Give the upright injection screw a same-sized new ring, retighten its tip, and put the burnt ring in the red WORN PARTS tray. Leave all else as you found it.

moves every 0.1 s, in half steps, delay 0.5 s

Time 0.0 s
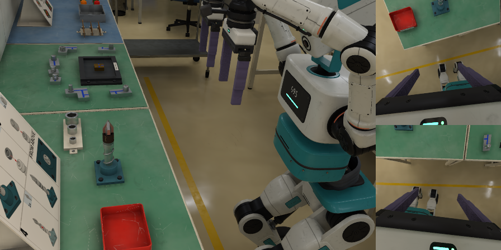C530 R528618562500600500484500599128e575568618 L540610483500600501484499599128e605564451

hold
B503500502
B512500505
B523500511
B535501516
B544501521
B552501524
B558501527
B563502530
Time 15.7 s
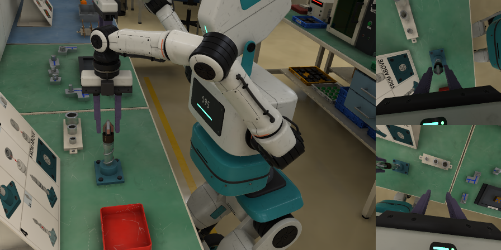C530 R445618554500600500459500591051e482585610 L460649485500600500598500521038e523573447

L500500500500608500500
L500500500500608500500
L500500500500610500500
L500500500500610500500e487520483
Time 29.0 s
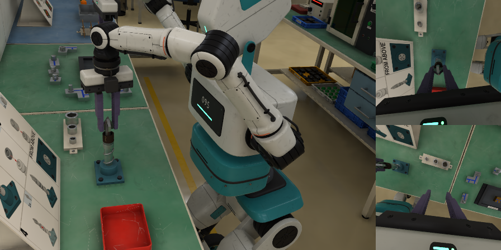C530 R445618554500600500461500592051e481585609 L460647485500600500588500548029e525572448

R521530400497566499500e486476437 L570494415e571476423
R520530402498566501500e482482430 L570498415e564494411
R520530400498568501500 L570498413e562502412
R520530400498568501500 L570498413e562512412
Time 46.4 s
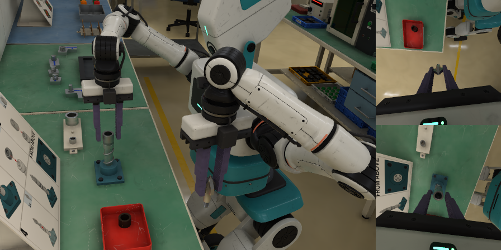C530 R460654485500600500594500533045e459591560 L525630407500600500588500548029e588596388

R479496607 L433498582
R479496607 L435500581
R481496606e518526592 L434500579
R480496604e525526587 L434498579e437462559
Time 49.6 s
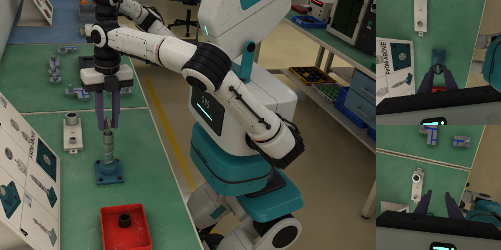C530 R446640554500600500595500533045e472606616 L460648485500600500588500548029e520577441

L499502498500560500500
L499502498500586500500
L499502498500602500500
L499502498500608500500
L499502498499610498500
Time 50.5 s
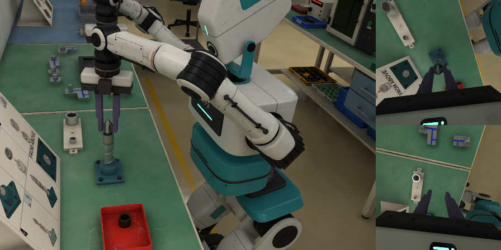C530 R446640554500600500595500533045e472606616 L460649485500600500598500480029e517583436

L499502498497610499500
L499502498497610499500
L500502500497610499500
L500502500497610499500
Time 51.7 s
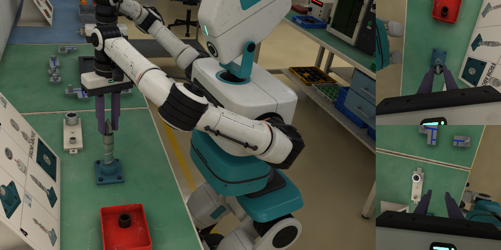C530 R446640554500600500595500533045e472606616 L460649485500600500409500458029e509597431

L500500500499610498500e498504501
L500500500497606499500e503492503
L500500500497592499500
L500500500497572499500
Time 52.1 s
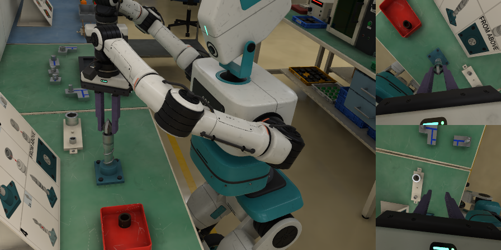C530 R446640554500600500595500533045e472606616 L460649485499600500408499539029e508599430

L500500500497542499500e500500504
hold
hold
hold
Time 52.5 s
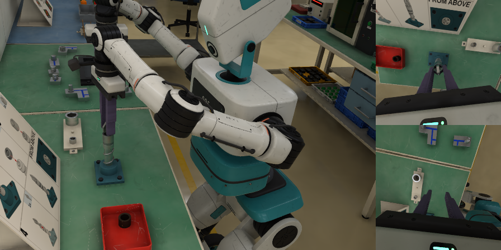C530 R446640554500600500595500533045e472606616 L460649485499600500464499593029e508599430

L500500500497500499510
L500500500497500499509
hold
hold
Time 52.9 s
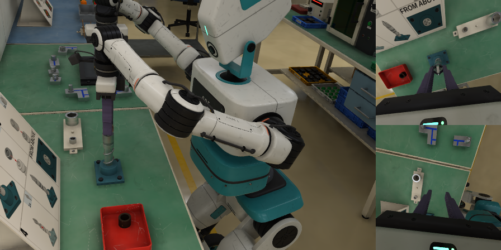C530 R446640554500600500595500533045e472606616 L460649485499600500490499599029e508600430

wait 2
L500500500500484500500
L500500500500454500500
L500500500501426502500
L500500500501406502500
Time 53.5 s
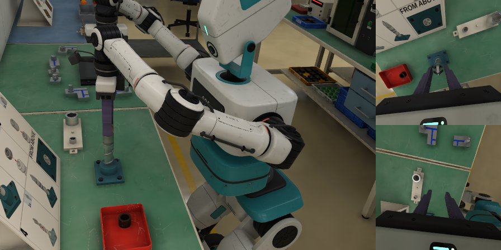C530 R446640554500600500595500533045e472606616 L460649485500600500490500599039e508599431

L500500500501394502500
L500500500500390500500e511480502
L500500500500390500500
L500500500501390502500
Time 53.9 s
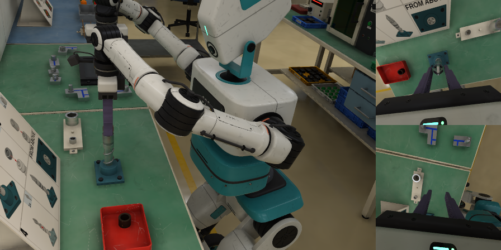C530 R446640554500600500595500533045e472606616 L460649485500600499467500594038e508598431

L500500500501390502500
L499500498503390501500e514476503
L500500500501390502500
L500500500501390502500
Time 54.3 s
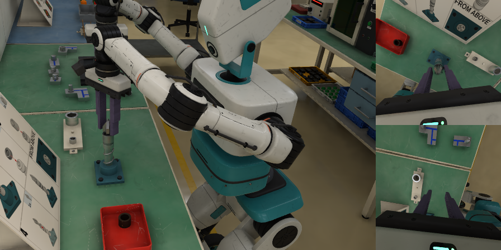C530 R446640554500600500595500533045e472606616 L460649485500600499409500542038e510594432

L501500502501392502500
L500500500500392500500
L500500500500390500500e515474516
L500500500501390502500
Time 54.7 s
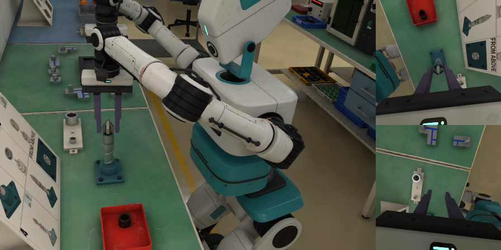C530 R446640554500600500595500533045e472606616 L459649485500600500408500461038e513589433

L500498500501390502500
L500500500501390502500
L500500500501390502500
L500500500500392500500e518476523
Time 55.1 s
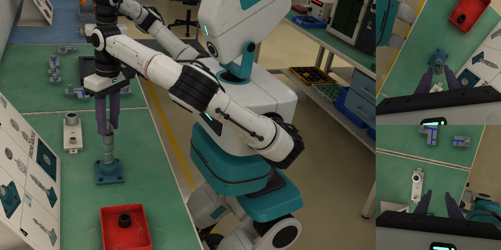C530 R446640554500600500595500533045e472606616 L460649485500600499467499406038e515585436

L500500500500392500500
L500498500501390502500
L500498500501398502500
L500500500500414500500
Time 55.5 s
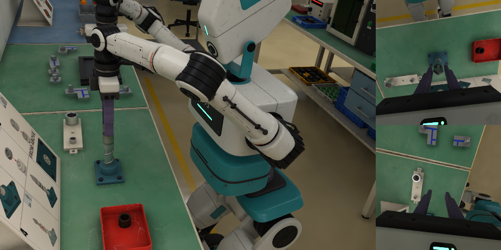C530 R446640554500600500595500533045e472606616 L460649485499600500548500412038e519580439

L500500500500442500500
L500500500500474500500
hold
hold
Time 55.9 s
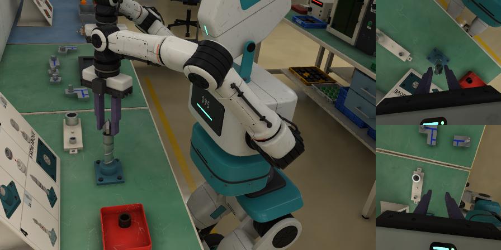C530 R446640554500600500595500533045e472606616 L460649485499600500597501476038e522575444

L499500498500502500462
hold
hold
hold
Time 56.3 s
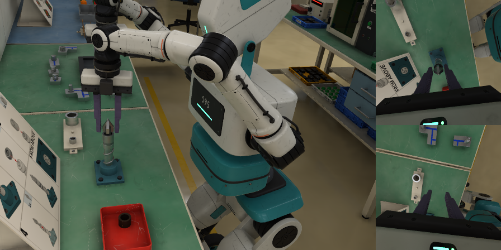C530 R446640554500600500595500533045e472606616 L460649485499600500599501511038e523573446

hold
hold
L498500501500516500500
L498500501500544500500
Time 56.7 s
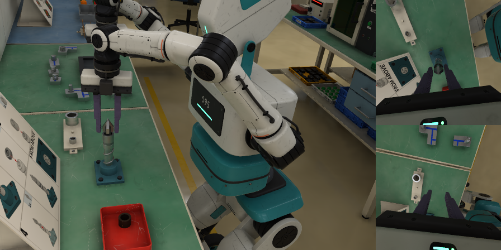C530 R446640554500600500595500533045e472606616 L460649485500600500599500510029e523573446

L500500500500574500500
L500500500500596500500e488514481
L500500500499606498500
L500500500499610498500
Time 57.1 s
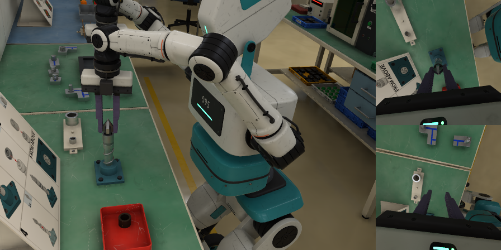C530 R446640554500600500595500533045e472606616 L460649485500600500600500506029e523574446

L500500500499610498500
L500500500499610498500
L500500500497610499500
L502500499497610499500
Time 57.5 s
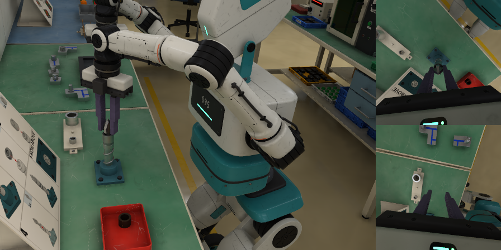C530 R446640554500600500595500533045e472606616 L459649485499600500582501443029e521577441

L502500499497608499500e488520490
L502500499497608499500
L502500499497610499500
R500500500 L501500497497610499500
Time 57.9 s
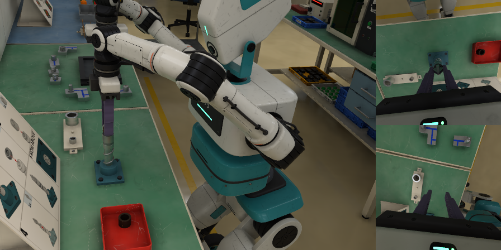C530 R446640554500600500595500533045e472606616 L459649485499600500512500401029e517583436

L501500497497610499500e488518496
L501500497497610499500
L499500498497610499500
L499500498497610499500
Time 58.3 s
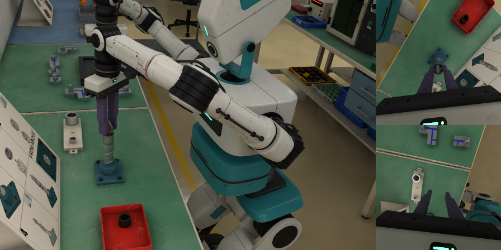C530 R446640554500600500595500533045e472606616 L459649485499600501435500424029e514588433

L499500498497610499500
L499500498498610501500e493514498
L499500498498610501500
L499500498497610499500
